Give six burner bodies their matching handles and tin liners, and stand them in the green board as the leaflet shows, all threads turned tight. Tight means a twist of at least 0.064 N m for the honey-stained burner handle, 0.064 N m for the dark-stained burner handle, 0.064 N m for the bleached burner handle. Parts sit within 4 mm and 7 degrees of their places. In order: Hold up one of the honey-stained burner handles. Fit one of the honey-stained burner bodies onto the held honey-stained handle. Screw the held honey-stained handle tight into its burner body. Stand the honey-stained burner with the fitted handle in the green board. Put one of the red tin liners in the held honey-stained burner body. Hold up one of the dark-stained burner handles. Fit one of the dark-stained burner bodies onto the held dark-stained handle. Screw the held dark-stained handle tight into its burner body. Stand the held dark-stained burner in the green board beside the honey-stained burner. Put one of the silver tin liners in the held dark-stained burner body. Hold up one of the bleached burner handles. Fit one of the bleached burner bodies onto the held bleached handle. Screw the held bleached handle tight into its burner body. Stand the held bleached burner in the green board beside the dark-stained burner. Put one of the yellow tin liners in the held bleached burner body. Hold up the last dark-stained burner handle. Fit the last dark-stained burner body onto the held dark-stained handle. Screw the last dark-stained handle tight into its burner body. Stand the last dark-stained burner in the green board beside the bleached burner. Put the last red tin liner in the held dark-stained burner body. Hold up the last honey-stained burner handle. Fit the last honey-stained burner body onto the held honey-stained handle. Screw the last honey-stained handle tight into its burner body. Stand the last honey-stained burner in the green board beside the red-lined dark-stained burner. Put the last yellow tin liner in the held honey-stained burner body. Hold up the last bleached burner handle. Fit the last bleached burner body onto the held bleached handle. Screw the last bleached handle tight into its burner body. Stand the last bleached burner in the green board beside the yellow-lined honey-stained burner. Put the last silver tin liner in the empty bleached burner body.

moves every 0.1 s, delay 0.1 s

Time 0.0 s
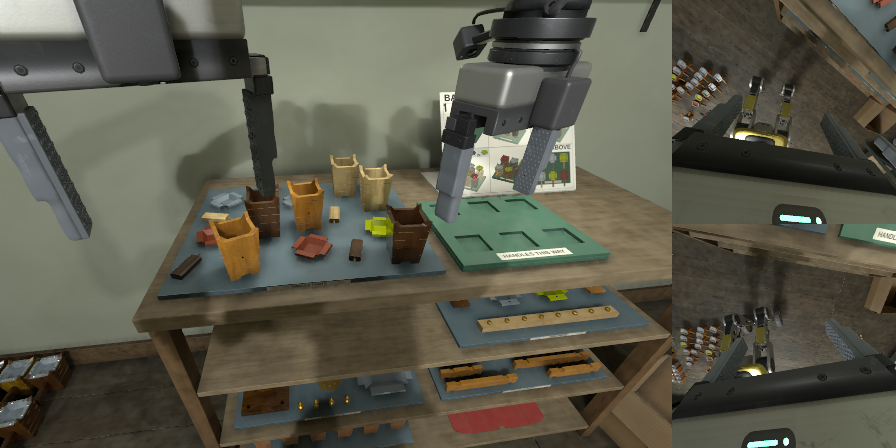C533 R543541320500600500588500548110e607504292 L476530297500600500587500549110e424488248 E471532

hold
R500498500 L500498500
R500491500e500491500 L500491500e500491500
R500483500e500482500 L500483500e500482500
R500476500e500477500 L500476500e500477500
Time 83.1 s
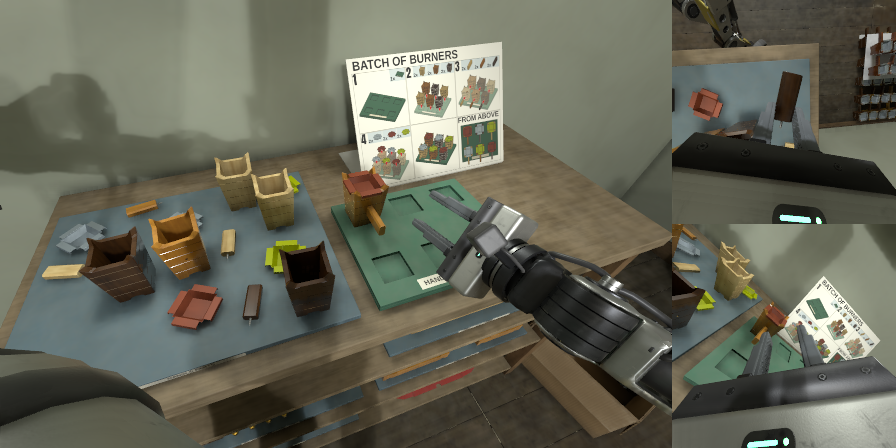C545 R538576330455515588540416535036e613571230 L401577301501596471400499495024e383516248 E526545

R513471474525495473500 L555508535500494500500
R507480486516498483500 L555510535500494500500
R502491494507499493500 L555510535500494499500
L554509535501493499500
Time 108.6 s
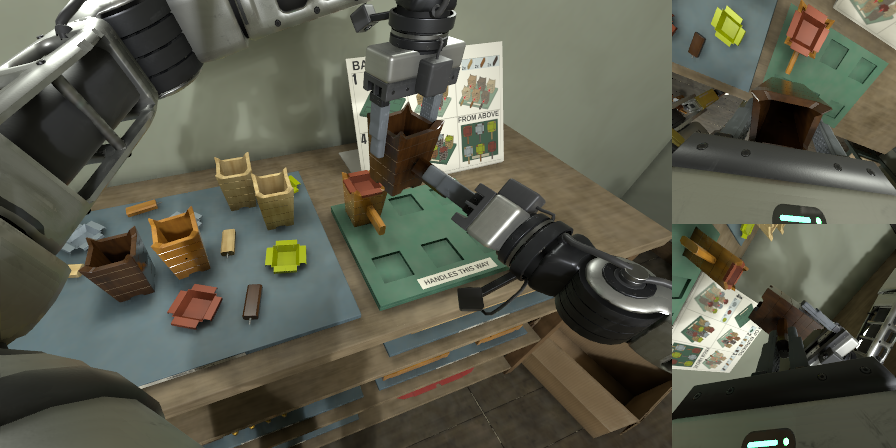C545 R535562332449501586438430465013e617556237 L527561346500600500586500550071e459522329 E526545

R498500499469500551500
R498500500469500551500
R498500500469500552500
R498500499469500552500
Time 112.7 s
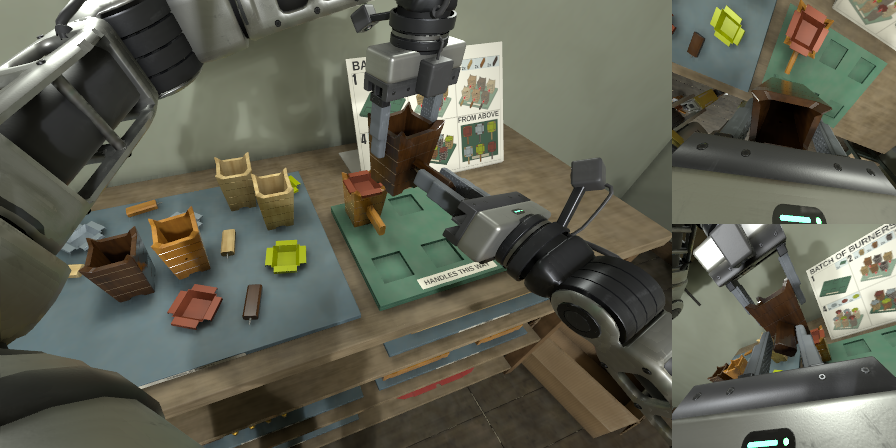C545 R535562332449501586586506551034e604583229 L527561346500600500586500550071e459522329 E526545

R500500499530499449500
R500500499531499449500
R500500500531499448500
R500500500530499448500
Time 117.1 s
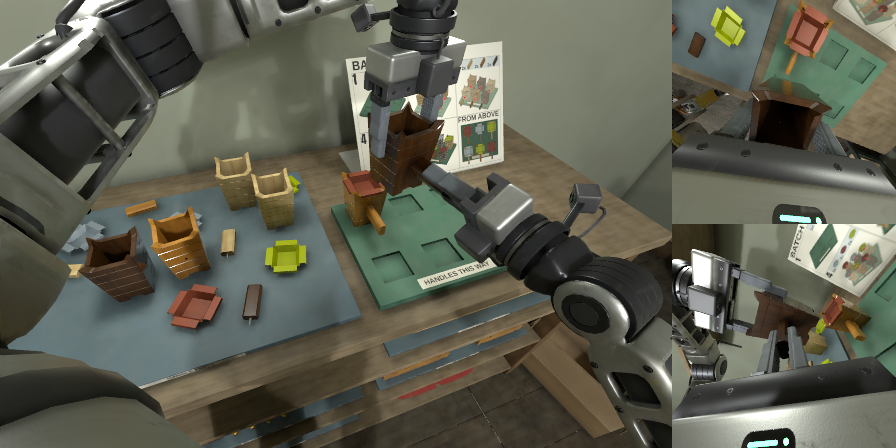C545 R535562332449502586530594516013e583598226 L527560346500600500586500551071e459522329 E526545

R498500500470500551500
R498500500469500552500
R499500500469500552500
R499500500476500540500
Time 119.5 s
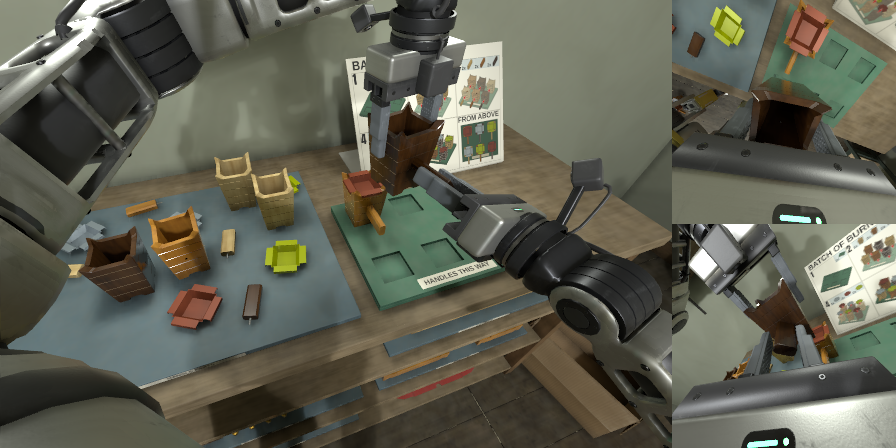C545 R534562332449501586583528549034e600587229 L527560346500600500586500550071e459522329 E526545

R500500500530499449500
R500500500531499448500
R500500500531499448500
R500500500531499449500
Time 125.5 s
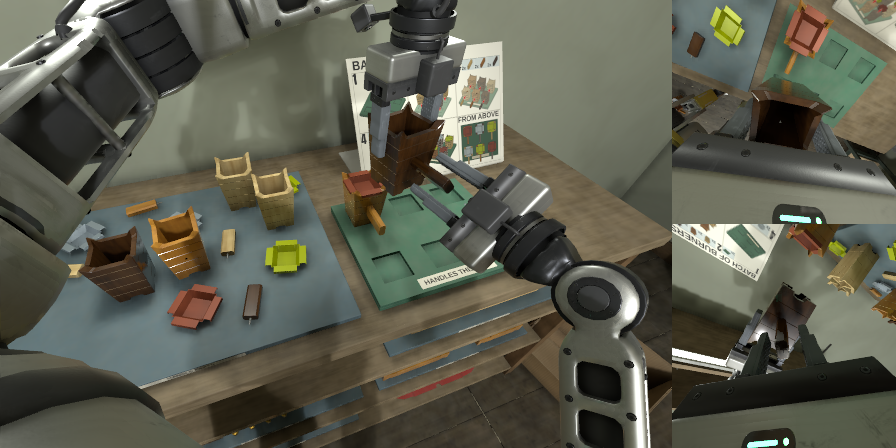C545 R534562333449502586444575465040e561604227 L527560346500600500586500550071e459522329 E526545

R500501500531499448500
R500500499531499448500
R501500499531499448500
R500500500531499448500e545476504
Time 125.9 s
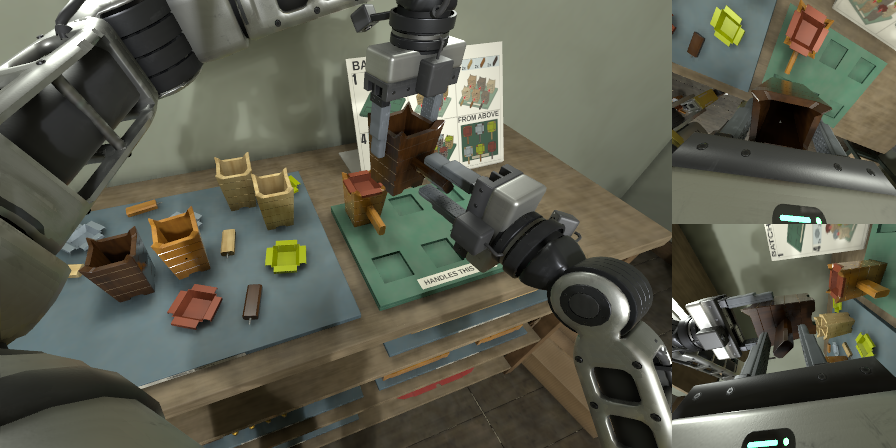C545 R534562333449502586514599507040e580599227 L527560346500600500586500550071e459522329 E526545

R500500500531499448500
R500500500531499448500
R500500500530498449500
R500500500530499449500
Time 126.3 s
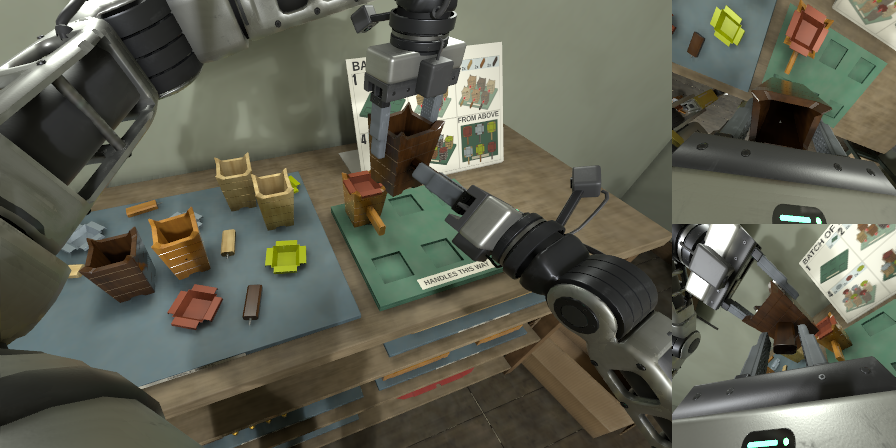C545 R534563333449501586576549544040e597589228 L527561346500600500586500550071e459523329 E526545

R500501500527500450500
R499503502510503455500
R499504505492510462500
R499503505484515467500
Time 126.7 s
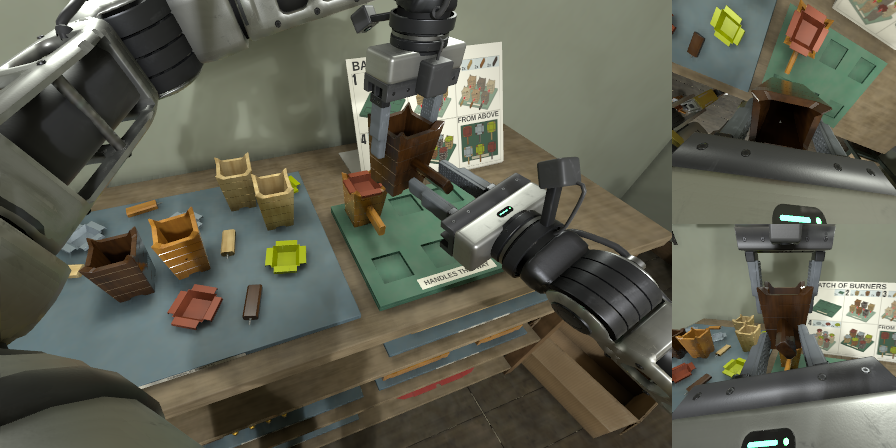C545 R534563333452509587583472548040e605579233 L527561346500600500586500550071e459523329 E526545

R501503504482517468500
R503503503482517467500
R503503502483516469460
R502501500489510480500
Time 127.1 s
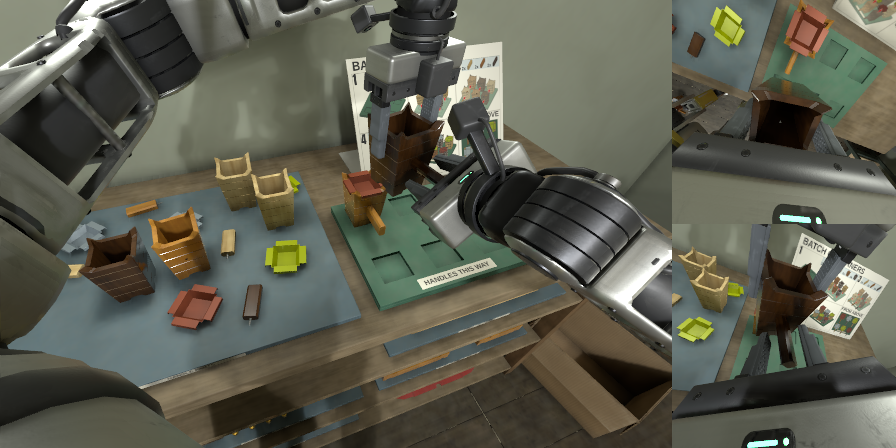C545 R534564335492549587569440540037e596564259 L527561346500600500586500550071e459522329 E526545

hold
hold
R500502500498501503500
R498503500491501513500
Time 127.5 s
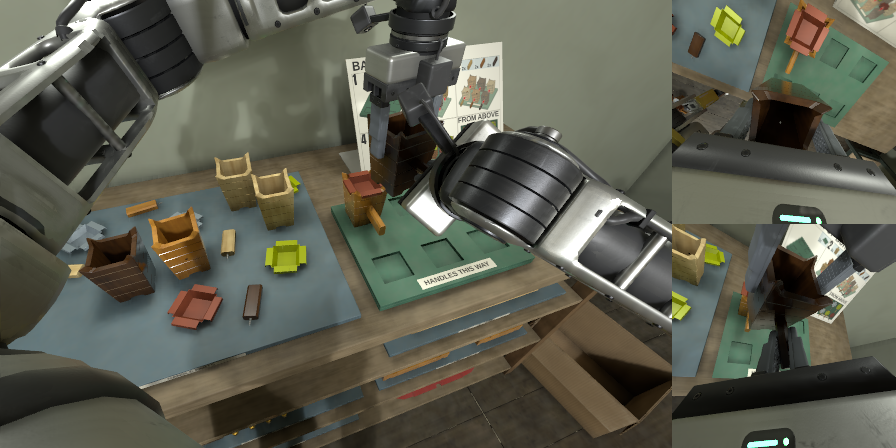C545 R535564335503555584565435540013e594562262 L527561346500600500587500550071e459523329 E526545

R497503499484501525500
R497503498480501531500
R497503498480501532500
R496502498480501532500
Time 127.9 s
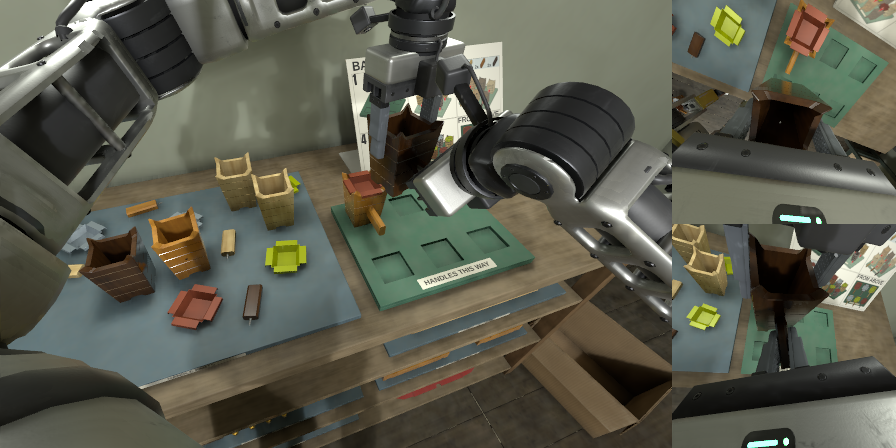C545 R534565335485567572581466548013e594565260 L527561346500600500587500550071e459523329 E526545

R496501498481501530500
R497501499488500519500
R498501499495500508500
hold
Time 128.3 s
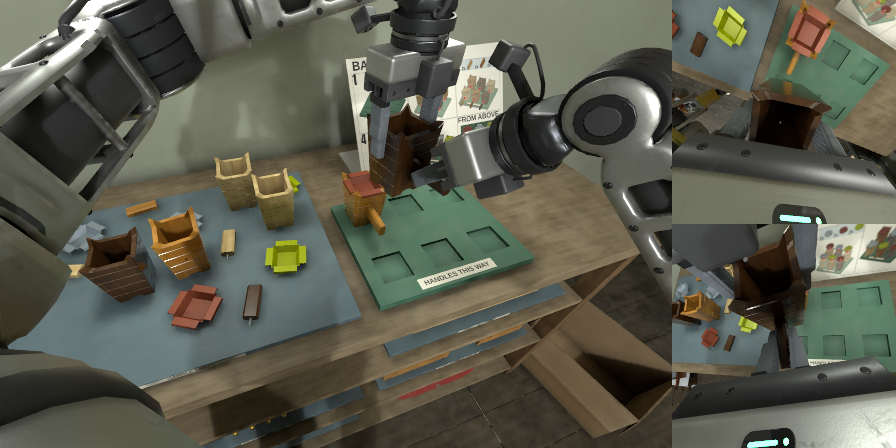C545 R533565334459572557586510550014e592569258 L526561346498600499586502551071e460522328 E526545

hold
R500501500501499496500
R500501501504499491500 L501499500501501497521
R500501500504499493500
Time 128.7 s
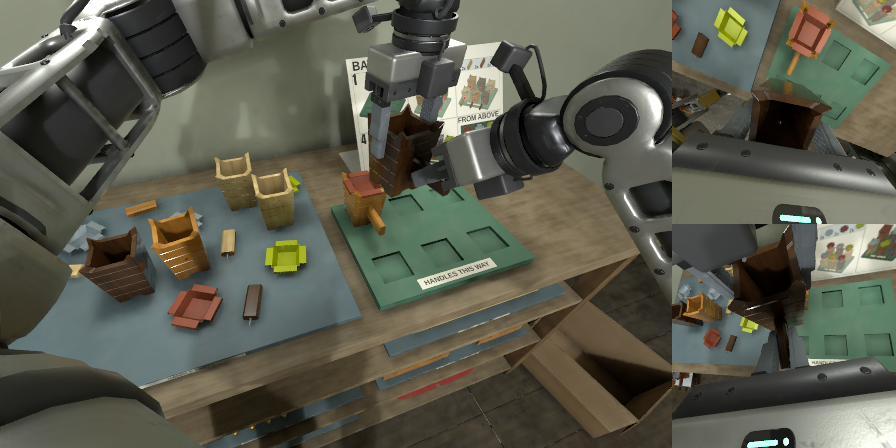C545 R533565334460572557586508550013e592569258 L527561346498600500586502551071e460522328 E526545

hold
hold
R500499501 L500497500
L500478500500499500500e500481496
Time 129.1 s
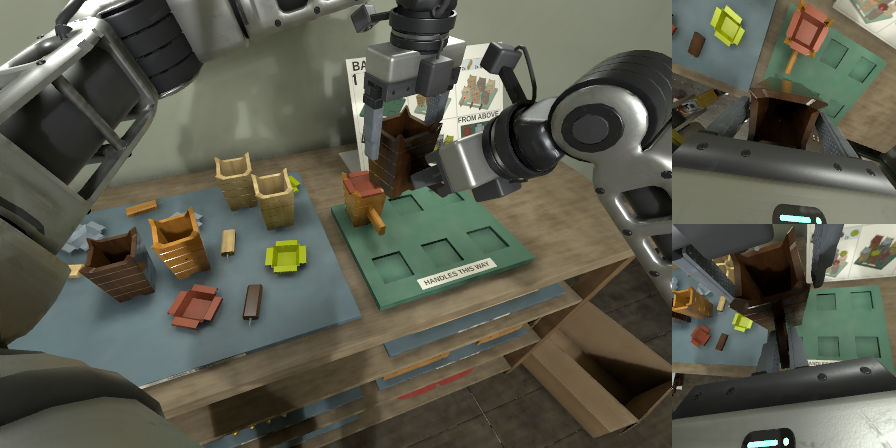C545 R533566334464572559586501551013e592568259 L527560346500600500587500550092e459522329 E526545

L498456499500495500503e502462492
L488444494500483500500e491451487
L475448487499470500500e477454485
L458466480499461500500e457471487
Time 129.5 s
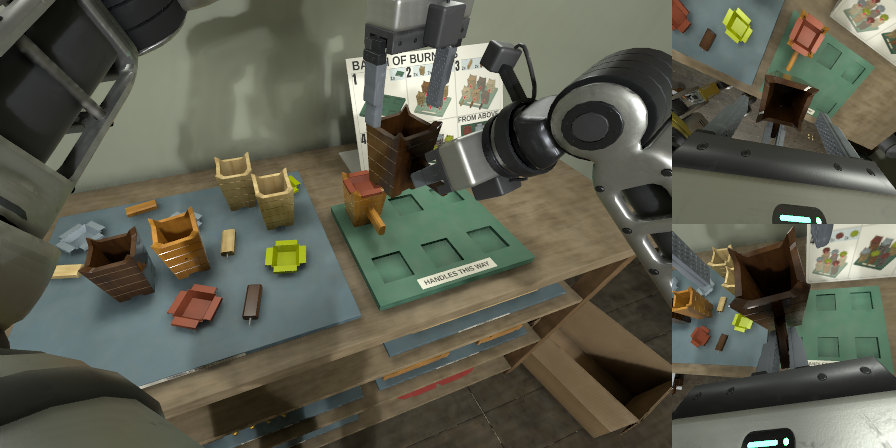C545 R533566335464572559586501551013e592568259 L523542344500600500577500564095e454504324 E526545

L446488475498457500500e443490489
R500501500500500501500 L439506477498455500500
R501501500500501502500 L438516483498453500500
L440525493498451500500
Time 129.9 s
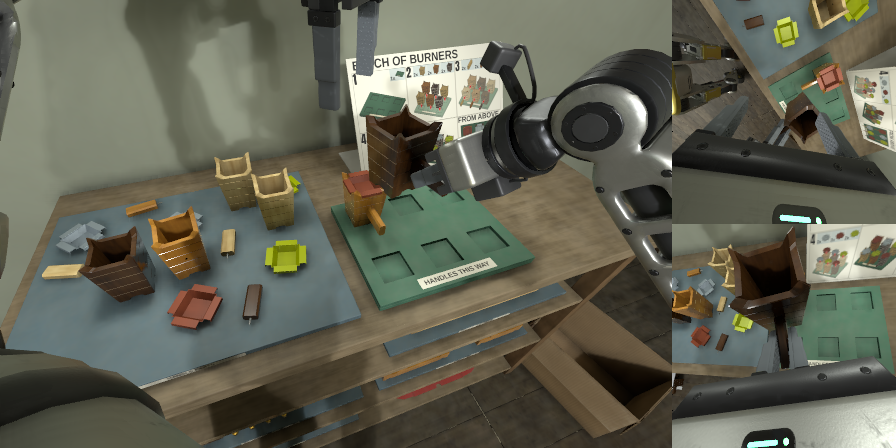C545 R533566334464572559586501551013e592568259 L504537336501600499532501595095e436502320 E526545

R501500500 L443532504498449500500
L446537514498447500500
L450539520498447501500e461525480
L452540523498447501500e468523480
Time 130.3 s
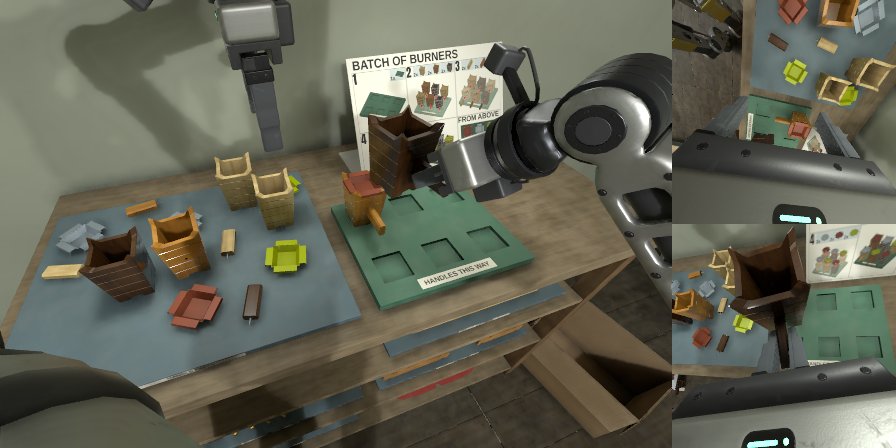C545 R534566334463572559586503550013e593569258 L479550337503600498458503591095e412513313 E526545

L453540525499447501500e473523481
L452541525499447501500e477525482
L453540525499448500500
R500500500 L453540525499449500500
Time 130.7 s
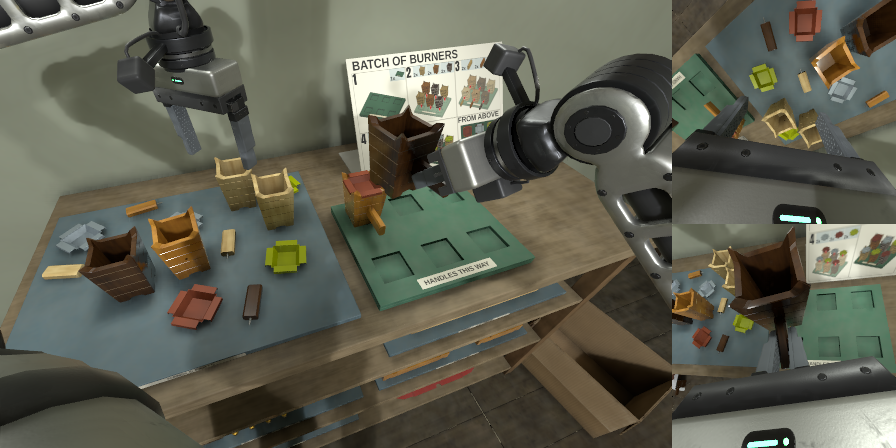C545 R534566334463572559586503550013e593569258 L456569348504600498403504525095e398525302 E526545

L453540525499450501500
L453541525499452501500
L454543524500454501500
L458546522500457501500
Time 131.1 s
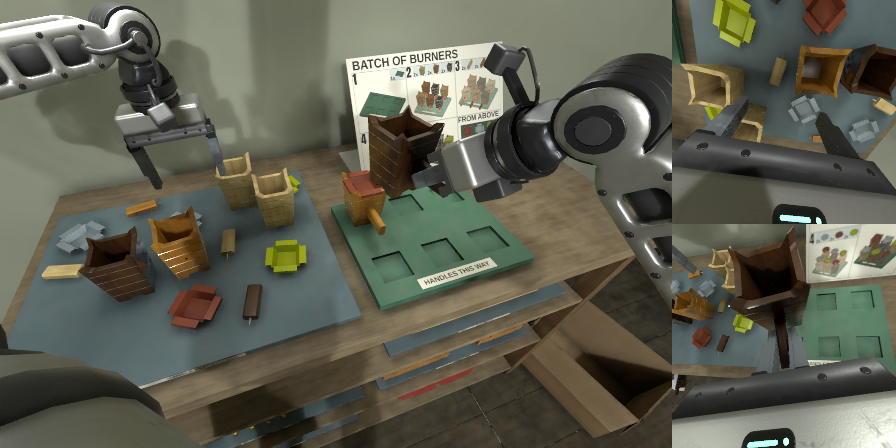C545 R534566334463572559586503550013e593569258 L436587359505600500412504454095e394530298 E526545

L464549519500461501500
L477547514500470501500
L489542508500479501500
L498525504501489500500
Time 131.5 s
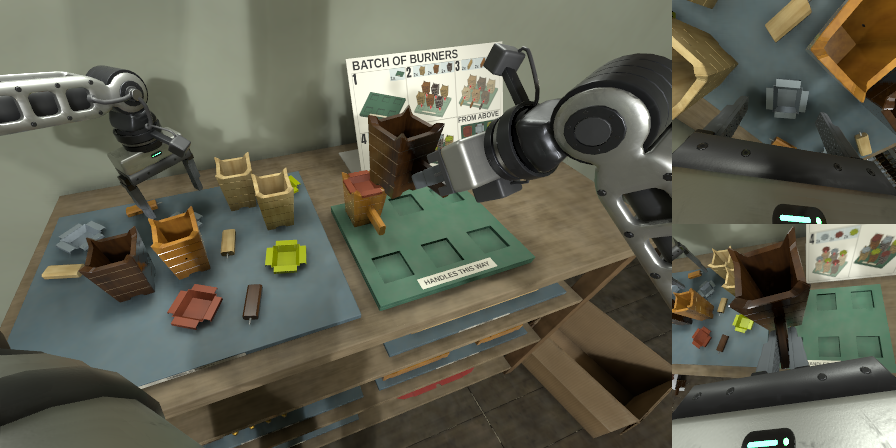C545 R534566334463572559586502550013e593569258 L423607366503600500446502416095e397533301 E526545

L500508501
hold
hold
hold
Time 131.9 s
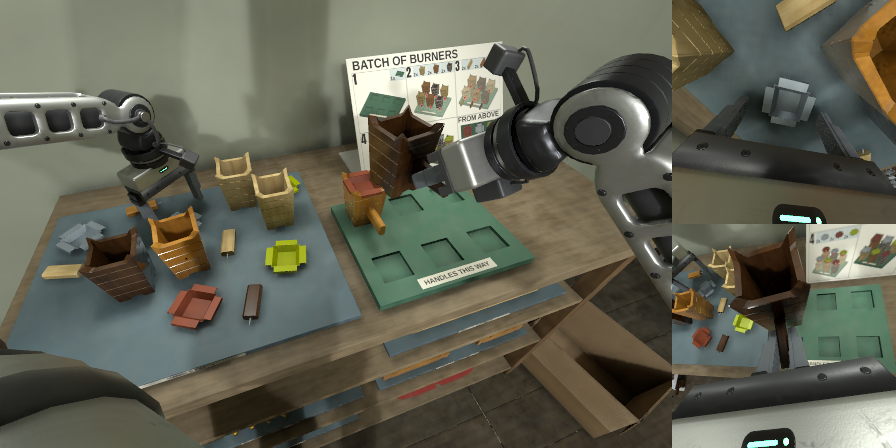C545 R534566335463572559586503550013e593569258 L422612366503600501452503412095e397533302 E526545

hold
L498507498499500502500e502498503
L496513496498500503500e503499505
L497517496e504501506
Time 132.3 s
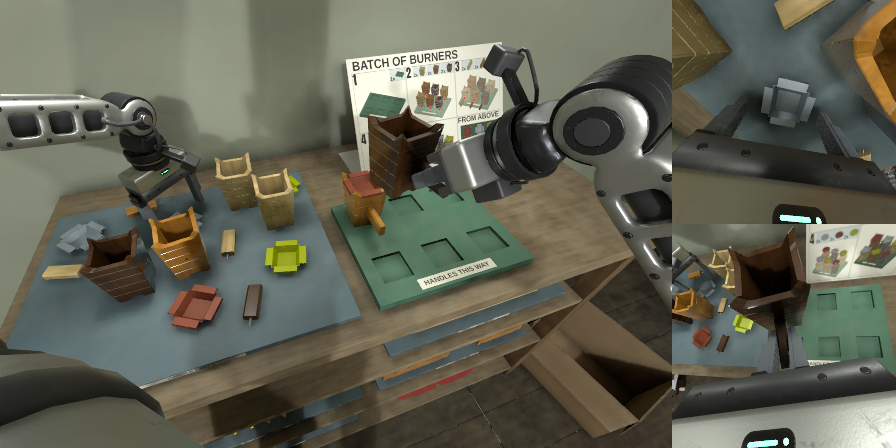C545 R533566335463572559586503550013e593569258 L422614366501600501452501413095e397533302 E526545

L499517498e503502505
L500514499500500501500e504501505
L500509500
hold
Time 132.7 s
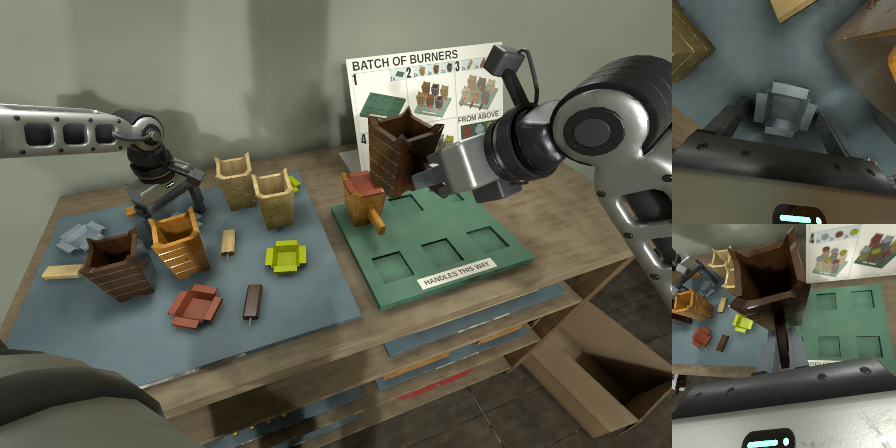C545 R534566334463572559586503550013e593569258 L422620365500600500451499413095e399533304 E526545

L500501500
hold
L500500500500500500478
L500500500
hold
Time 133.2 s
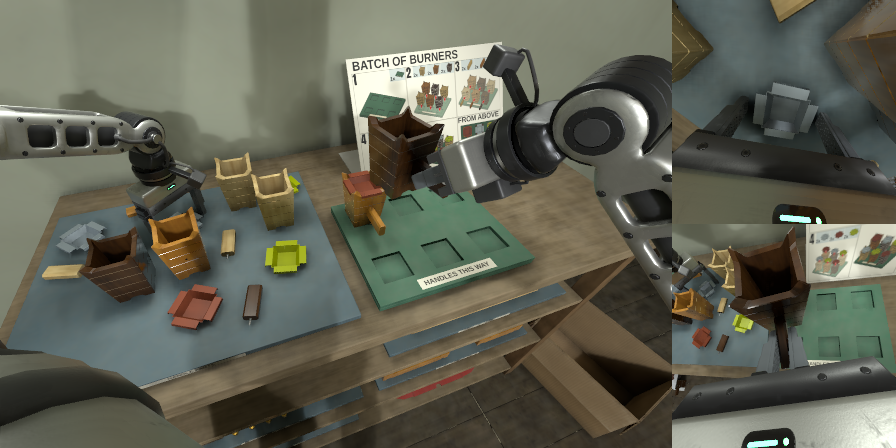C545 R534566334463572559586503550013e593569258 L421621365499600500452500412093e399533304 E526545

hold
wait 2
L500481500
L500461500
L500447500
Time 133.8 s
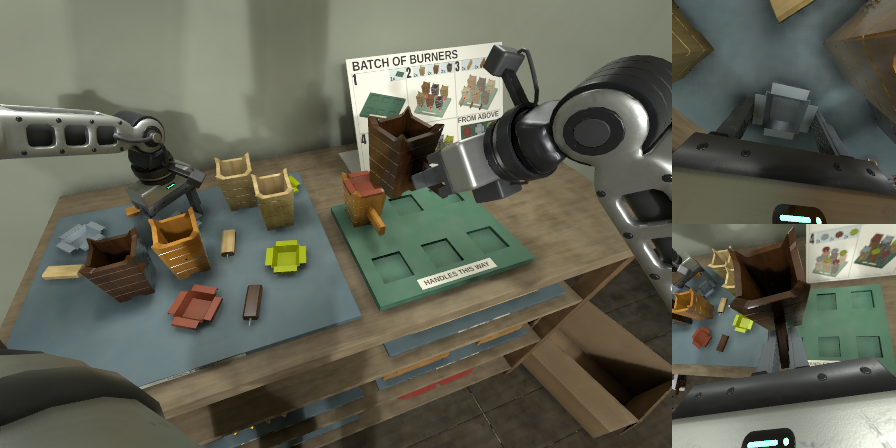C545 R534566334463572559586503550013e593569258 L422615365499600500452500412077e397532302 E526545

L501441499
L509439497499502500500
L520442493499505500500
L535450489499506500500
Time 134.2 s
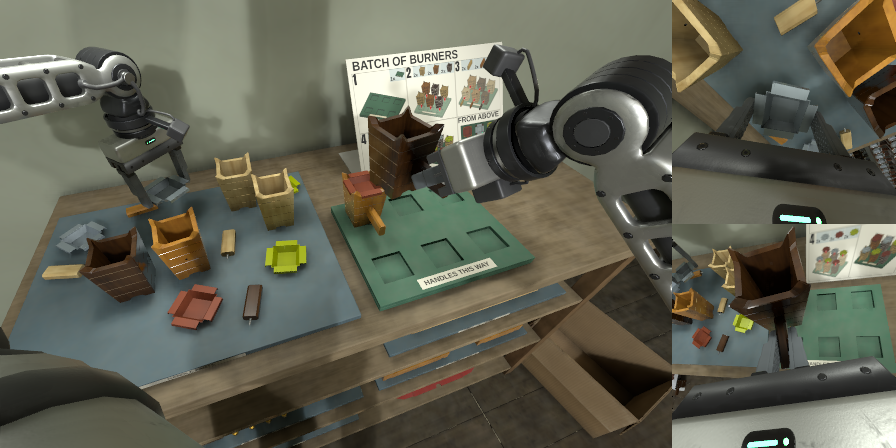C545 R534566335463572559586503550013e593569258 L423594365500600500451500413077e395531299 E526545

L546458485499507500500
L553465483499508500500e513485514
L556469483499509500500
L557471482499509500500
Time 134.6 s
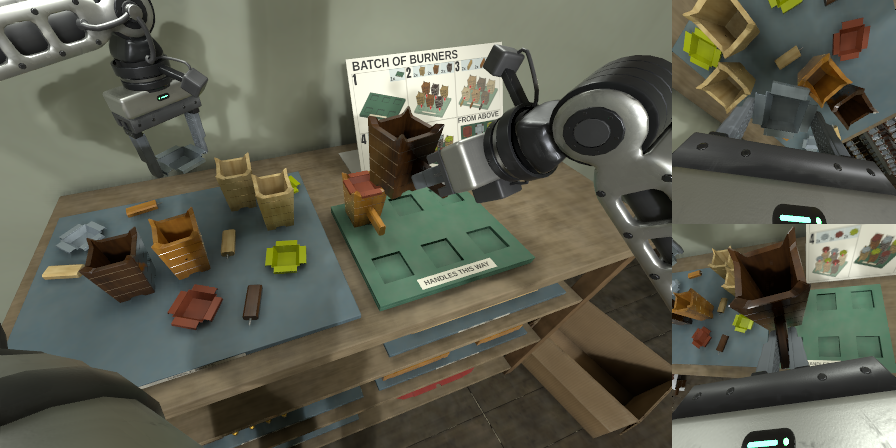C545 R534566335463572559586502550013e593569258 L441575359499600500442499418077e398526302 E526545

L557472482499509500500
L556472482499509500500
L556471483500509500500
L556471483500509500500e534475518
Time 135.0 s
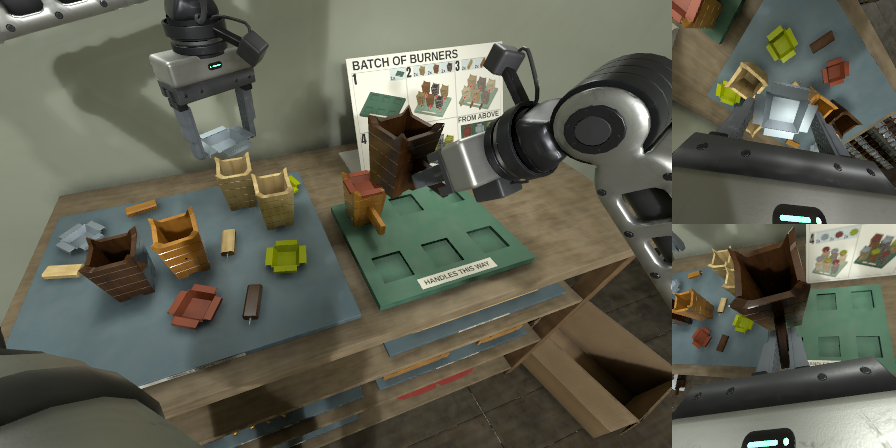C545 R534566335463572559586502550013e593569258 L468561350498600499431498428077e411516313 E526545

L557472483499509499500e540473517
L558474485499509499500
L560476489499509500500
L561480495499508500500
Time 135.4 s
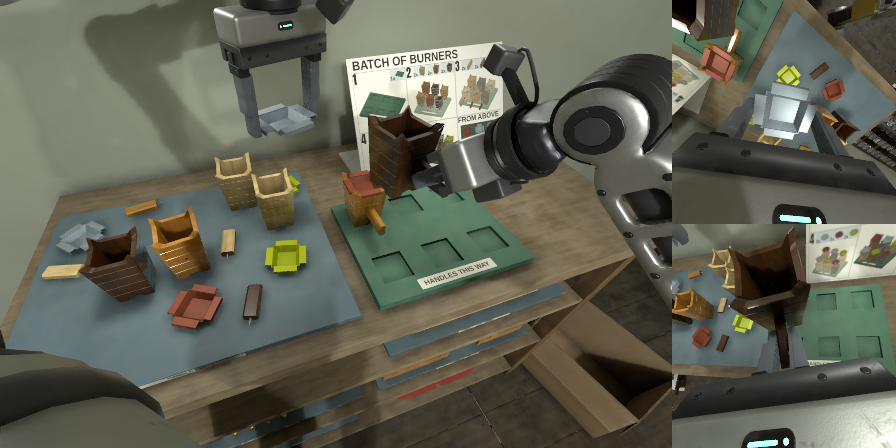C545 R534566335463572559586502550013e593569258 L489550344498600498423498437077e425508318 E526545

L562486500500508499500
L559492506500507499500
L552498510500506500500
L538506510
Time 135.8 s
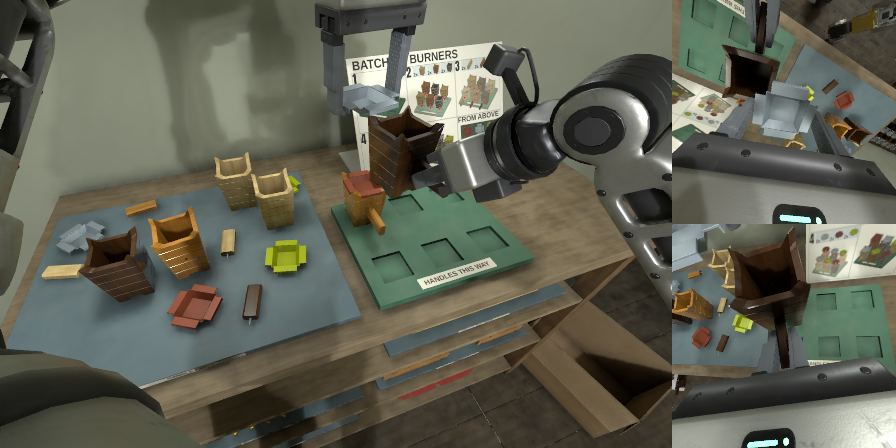C545 R533566335463572559586502550013e593569258 L515544344498600497416497446077e449502323 E526545

L523512507501502499500
L510510504
hold
hold
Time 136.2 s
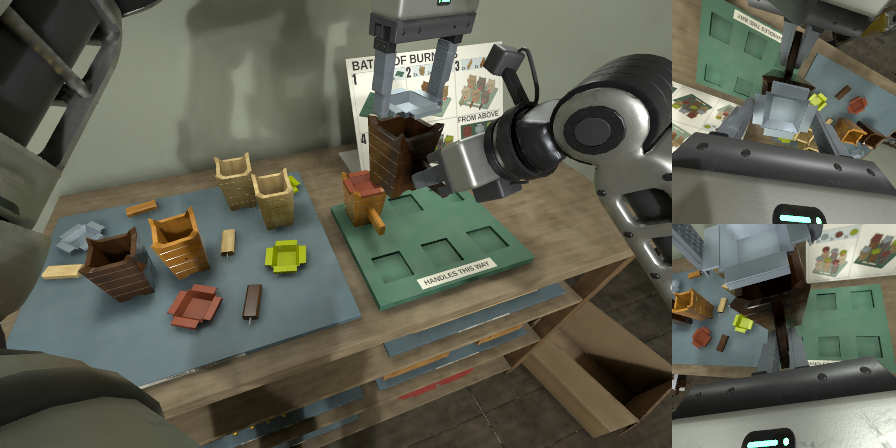C545 R534566334463572559586503550013e593569258 L527547346498600498414497450077e461504323 E526545

hold
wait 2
L499499500
hold
hold
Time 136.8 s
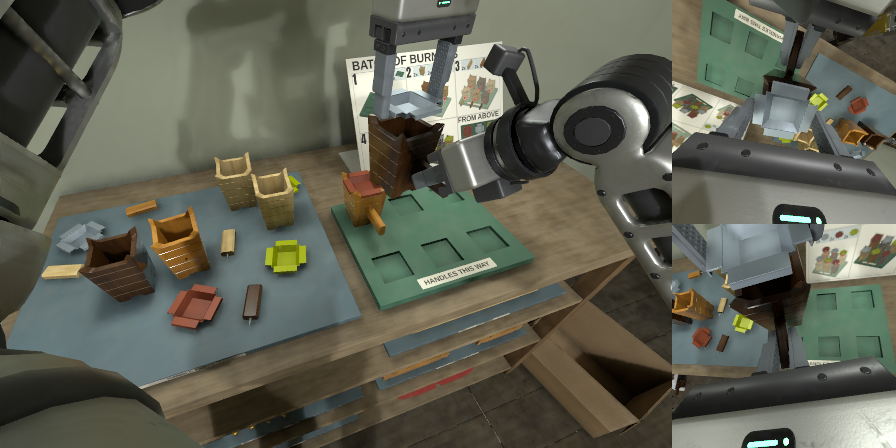C545 R534566334463572559586503550013e593569258 L527547347498600498414497449077e461504323 E526545

hold
L500508500499500500500
L500516499498501500500
L499518499
L499513499
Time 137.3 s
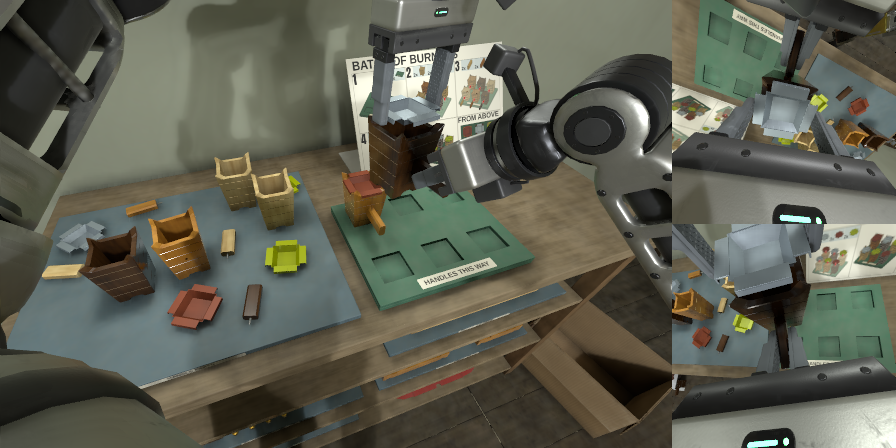C545 R534566334463572559586503550013e593569258 L527550346498600496413497450077e461505324 E526545

L500509499
L500506500
L500504500
hold
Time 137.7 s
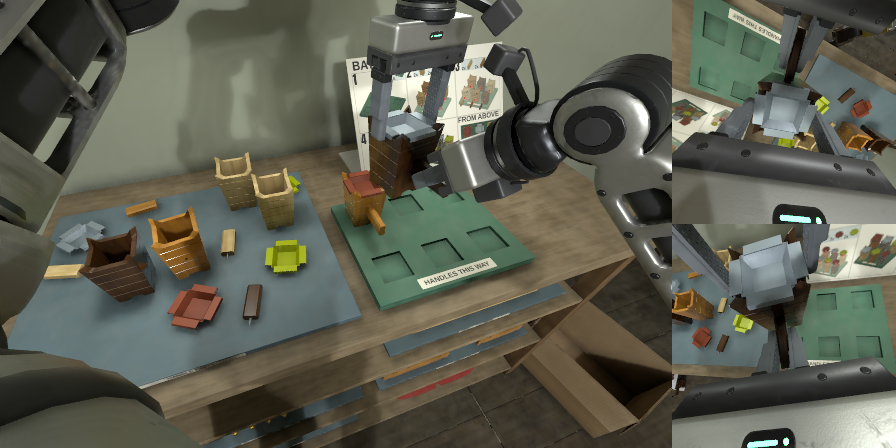C545 R534566334463572559586503550013e593569258 L527554346498600496413497450077e460507325 E526545

hold
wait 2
L500500500500500501515
hold
L500500500500500500500
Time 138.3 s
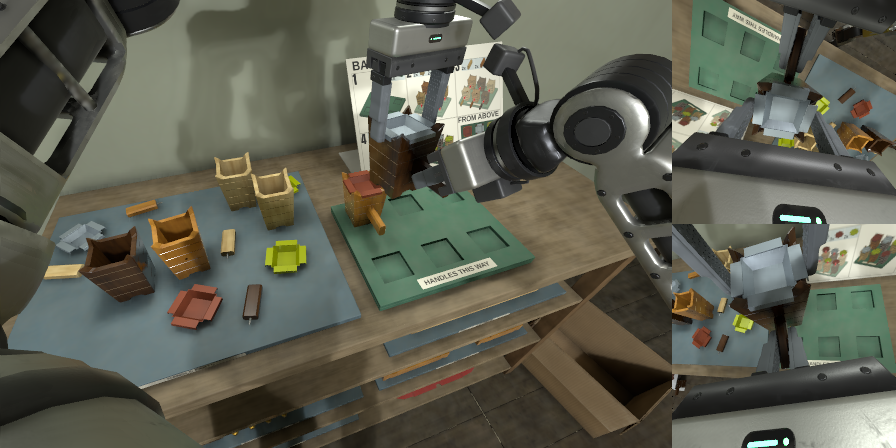C545 R534566334463572559586503550013e593569258 L527555346498600496413496450082e460507325 E526545

hold
L500498500
L499486500500499500500
L494475500500498500500
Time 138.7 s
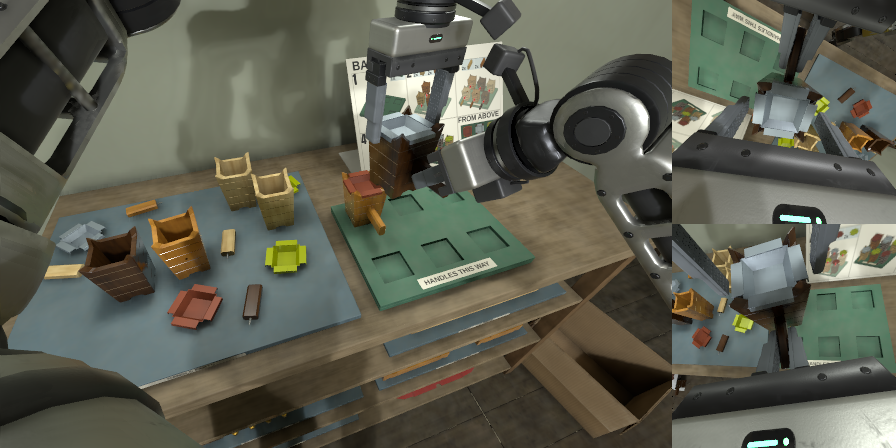C545 R534566334463572559586503550013e593569258 L527555346498600496413496450092e460507325 E526545

L476478498500496500500
R500499502 L455490497500493500460e456493497
R503499512 L441501496500490500460
R508499523501502500500 L436509495500489500460
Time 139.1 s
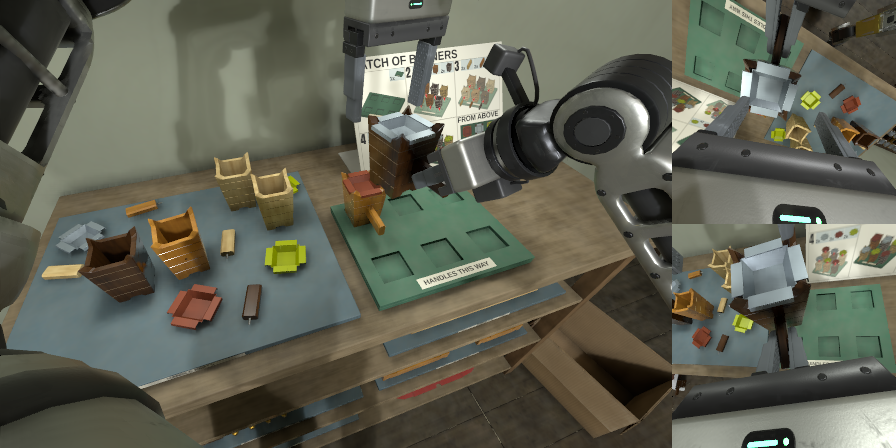C545 R534566335463572559586503550013e592568259 L514547345498600496418497443075e444504323 E526545

R514501535501503500500 L435515495500488501486
R517504543501504500500 L436519495500487501500
R519509546502505500500 L436523495500486501500
R519515546502506500500 L437524494500485501500
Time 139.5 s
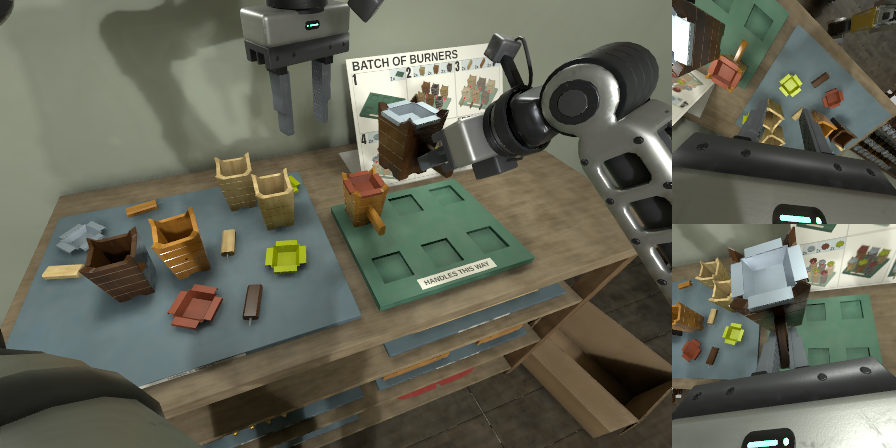C545 R539567349465572561588503547013e590565262 L490553343499600497428497431046e424509319 E526545

R516526541502506500500 L438524494500485501500
R513536533502506499500 L438525495500485501500
R510546522501506499500 L438525495500485501500
R506550513501506500500 L438524494501485501500
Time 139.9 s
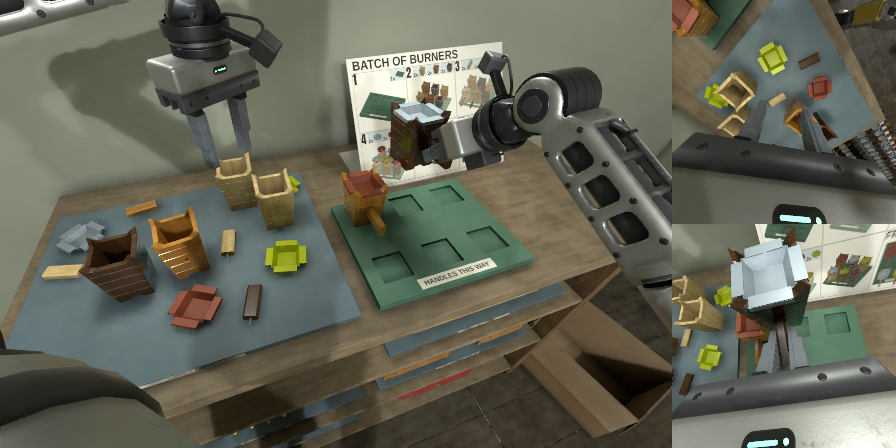C545 R546580367472570565592501539013e583565266 L460564341499600497447497415046e398524302 E526545

R503548506501504500500 L438524494501485501500
R501544502501503500500 L438524495501485500500
R500536500501503500500 L438525495500485500500e480530457
R500528499 L438524495500486501500
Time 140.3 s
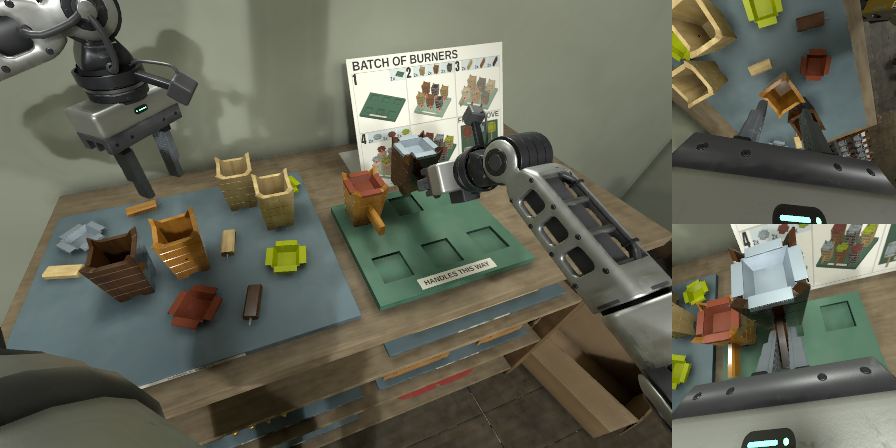C545 R547598370475570567594501534013e580571264 L436574339500600498465498406046e388534288 E526545

R500515499 L439524495501486501500
L438525495501486501500
L438525495501487501500e495516469
L439526496501487501500e498514477
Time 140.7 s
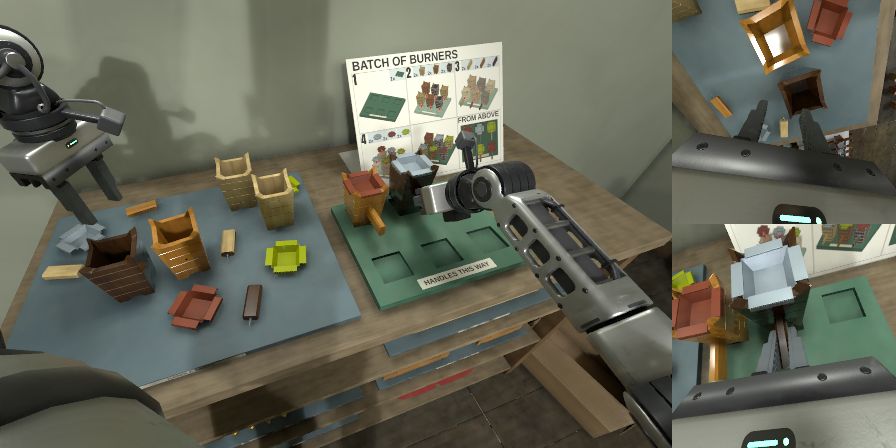C545 R547605369476570568595501532013e578574263 L406586336500600499488499401046e383546269 E526545

L444532496501488500500
L450538497501489500500
L465541498501491501500e500505492
L481539500501494501500e501506497
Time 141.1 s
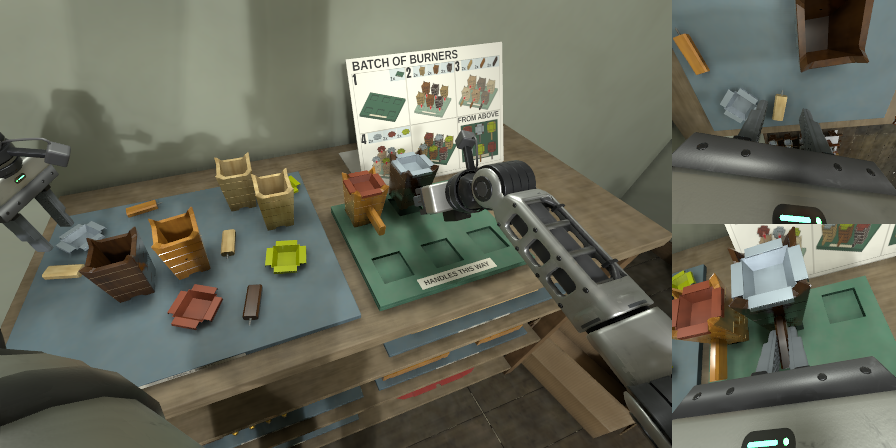C545 R547605369476570568595501532013e578574263 L386598335501600499503499400046e383548263 E526545

L494524501
hold
R500500500 L500500500
hold
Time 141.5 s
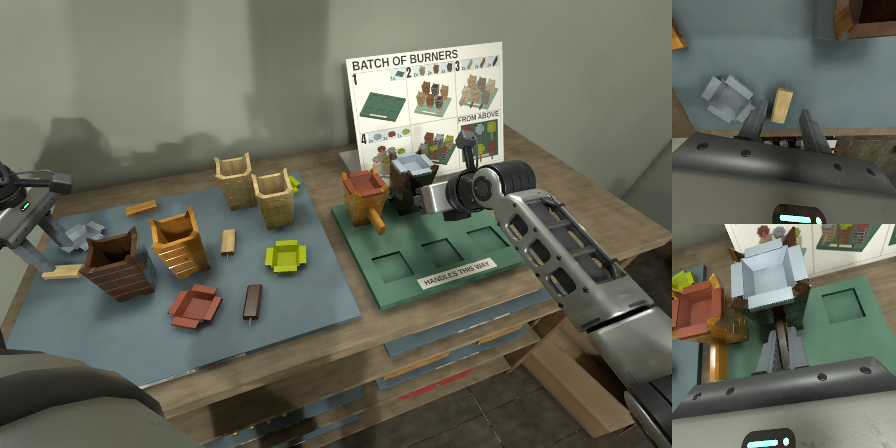C545 R547605369476570568595501532013e578574263 L381609334500600500508500400046e383550262 E526545

hold
hold
L501500500
hold
hold
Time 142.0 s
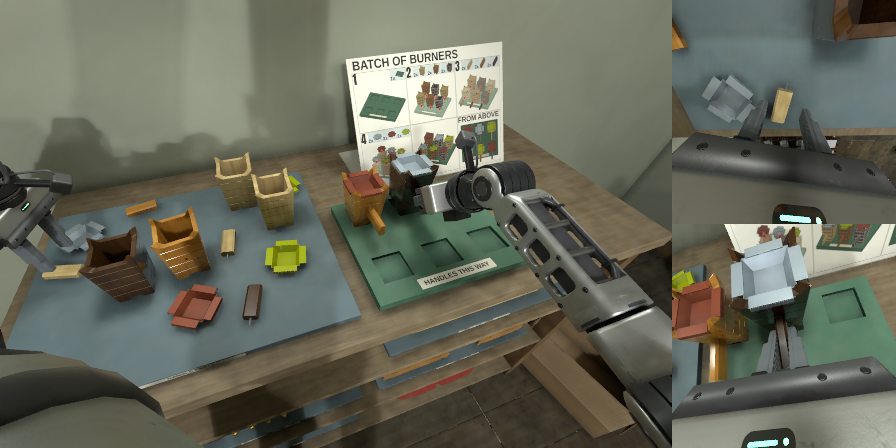C545 R547605370476570568595501532013e578574263 L381609334500600500508500400046e383550262 E526545

hold
R501504499501500501500
R502508499 L500502500
R502510499 L501512500
R501508500500499500500 L502522501500501500500
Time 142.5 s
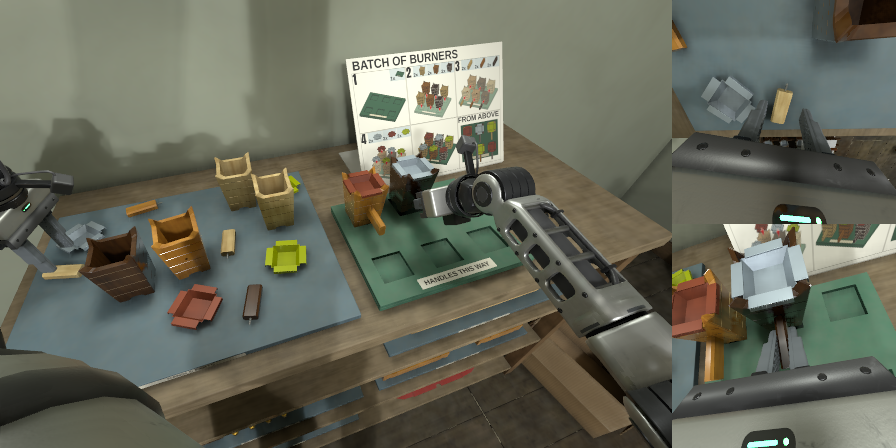C545 R548608369476569568595501532013e578575262 L381611334500600500508500400046e383550262 E526545

R500508500 L501524501
R500506500 L500520501e501503504
R499504499 L500513500500500500500e501504502
R499502500 L500508500
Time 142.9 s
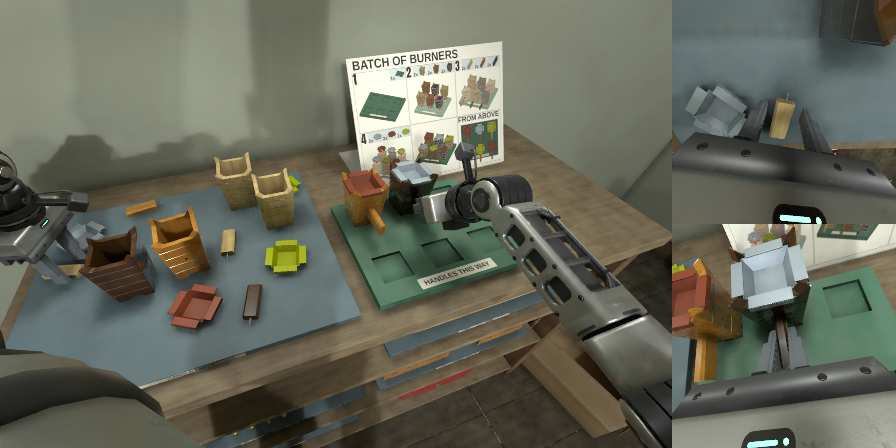C545 R548611369475569568594501533013e578575262 L381619335500600500507500400046e383550264 E526545

R500501500 L500504500
hold
hold
L500500500500500500460
L500500500500500500460
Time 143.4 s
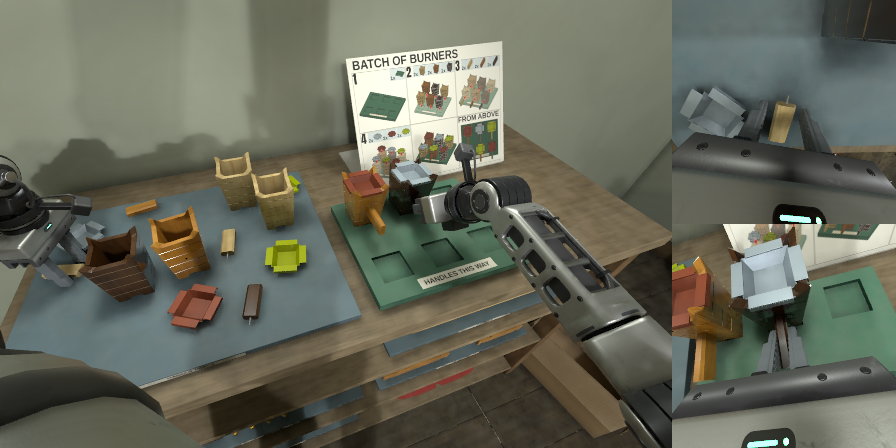C545 R548611369475569568594501533013e578576262 L381620335500600500507500400046e383550264 E526545

L500500500500500500462
hold
hold
hold
R500501500500500500523
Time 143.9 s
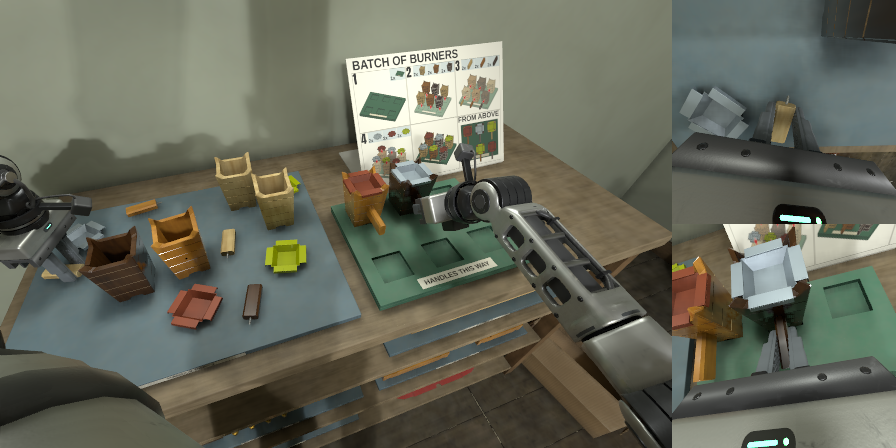C545 R548611369475569568594501533013e578576262 L381620335500600500507500400024e383550264 E526545

hold
hold
hold
R501487497502499500500e509498497 L500490500500503500500
